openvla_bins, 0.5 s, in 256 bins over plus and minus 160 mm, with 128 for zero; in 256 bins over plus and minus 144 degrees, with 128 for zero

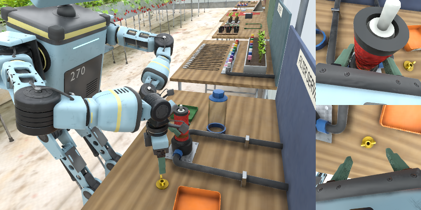R 7 189 770, 6 88 47, 15 45 -88, 83. L 101 95 924, 71 69 -16, -58 43 -69, 68. Base. Camera 648, -7 -88 -47

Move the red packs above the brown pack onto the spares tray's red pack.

128 128 128 128 128 128 195 128 124 126 128 128 128 106 128 128 128
